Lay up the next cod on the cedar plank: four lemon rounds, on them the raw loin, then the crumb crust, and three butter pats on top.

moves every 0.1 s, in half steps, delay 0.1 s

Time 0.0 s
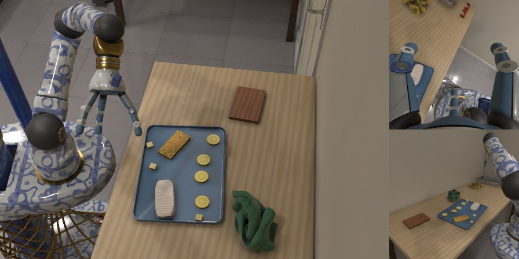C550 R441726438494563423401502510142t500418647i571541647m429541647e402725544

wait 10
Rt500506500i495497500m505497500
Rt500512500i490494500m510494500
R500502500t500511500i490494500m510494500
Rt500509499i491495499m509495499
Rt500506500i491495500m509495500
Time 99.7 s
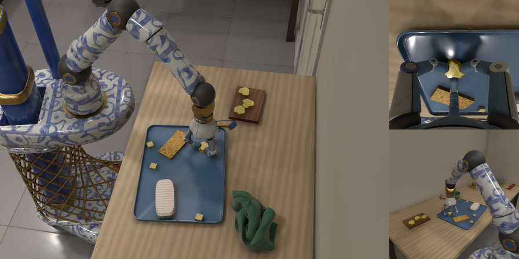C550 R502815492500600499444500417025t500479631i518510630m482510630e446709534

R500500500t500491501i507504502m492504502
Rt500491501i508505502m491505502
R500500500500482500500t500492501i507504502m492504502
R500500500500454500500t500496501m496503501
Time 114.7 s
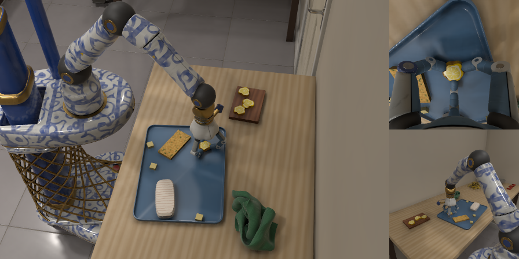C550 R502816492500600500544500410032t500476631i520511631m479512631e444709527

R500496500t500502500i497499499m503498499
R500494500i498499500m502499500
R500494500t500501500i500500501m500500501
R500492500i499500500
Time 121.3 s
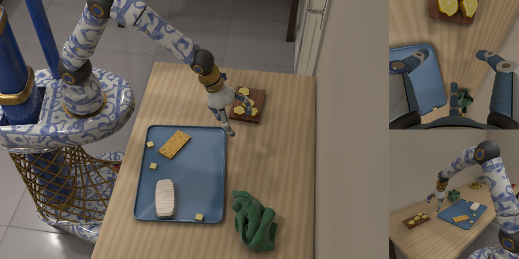C550 R522795500542589484573456447100t500439647i549529647m451528647e430698535

R430496418475480498500t500502500i501500500m499500500
R430498418476480505500t500500499i502501500m498501500
R431500416477480512500t500498500
R431502416479482515500
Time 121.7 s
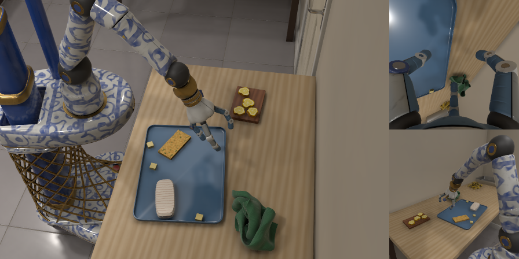C550 R508794482544586475580450467097t500443646i548528647m452528647e421695532

R431504416481482518500
R431504416486480522500
R434506420493480527500
R437508423500482530500
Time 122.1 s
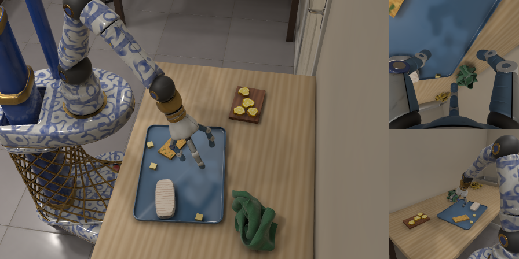C550 R493795465534590472590460484097t500443647i549528647m451528647e418696527

R445510429508484532500
R450512433515486532500
R454514439518488529500
R456516444521490528500
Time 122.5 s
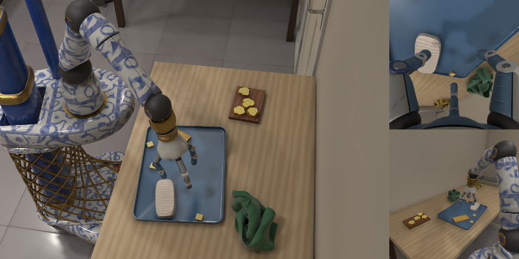C550 R482798451516597484598483492097t500443647i549528647m451528647e422701515

R462518451522492525500
R470522459520494519500e518544438
R478524469514496513500
R485528479509496508500
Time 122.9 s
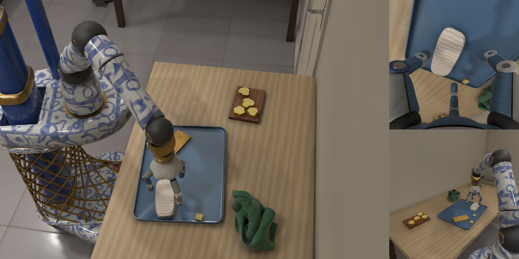C550 R475802442502600498600498496097t500443647i549528647m451528647e426710503

R493520491
R497508497
hold
R500500500
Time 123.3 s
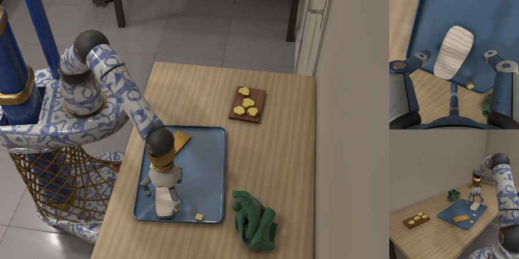C550 R473805441500600500600500497097t500443647i549528647m451528647e427712501

hold
R503516503499492502500
R507532509499484502500
R508536508500486500500
R503526503500492500500
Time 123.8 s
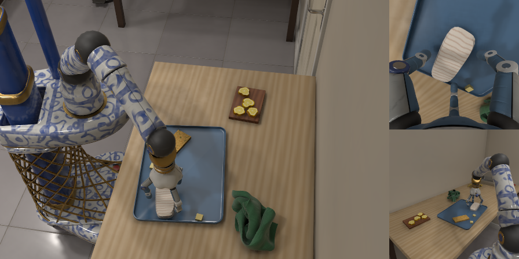C550 R474809442499600500600501504097t500443647i549528647m451528647e428713500

R500516500500498500500
R500512500
hold
R499504502
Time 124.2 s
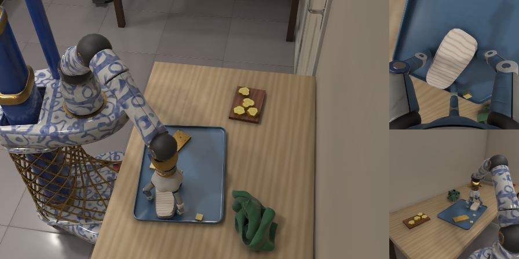C550 R475812442500600500600500506098t500443647i549528647m451528647e428714499

hold
Ri501500500
Rt500503500i499499500m501499500
R500502500t500509500i494496500m506497500
R500500500t500512500i490494500m510494500
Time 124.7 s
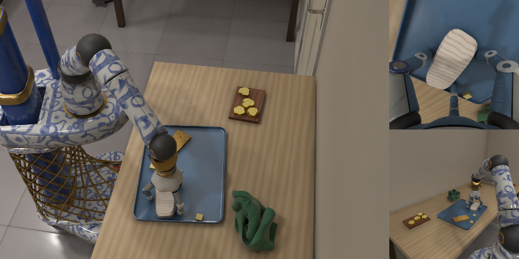C550 R475812442500600500600500506094t500446647i548528647m451528647e428714499

Ri490494500m511494500
Rt500509500i490494500m510494500
R500500500t500511500i490494500m510494500
Rt500512500i490494500m510494500
